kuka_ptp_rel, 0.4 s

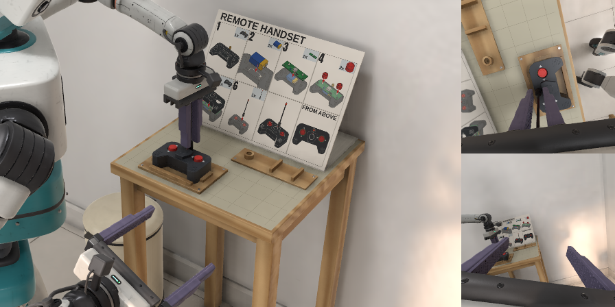R joints -39 6 69 134 -57 79 -40, 274 -341 244, 82 56 -7, 50 -78 -38, 128. L joints 95 43 -106 99 -89 76 -6, 472 210 73, 1 0 -100, -87 -48 0, 22. Torso joints 364. Base. Camera 1 -1267 1051, 30 78 -55, 94 -34 4

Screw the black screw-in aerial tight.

R: PTP_REL {A1 -0.05, A2 0.25, A3 0.30, A4 0.25, A5 0.22, A6 -0.16, A7 0.45}
L: PTP_REL {A1 1.49, A2 -0.28, A3 -1.72, A4 -0.30, A5 1.43, A6 -0.81, A7 50.13}
SET_torso({t1 -2.5})
